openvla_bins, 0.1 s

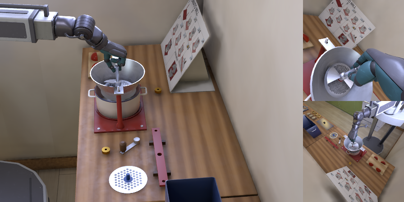R -134 -124 1821, 0 82 58, 93 -21 29, 0, tips 15 38 122, 16 60 122, 7 32 70, -8 28 64, -17 31 56. Base. Camera 1142, 0 -81 -58

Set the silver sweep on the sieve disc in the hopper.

127 128 128 128 128 128 1 128 128 128 128 128 128 128 128 128 128 128 128 128 128 128 128 128 128
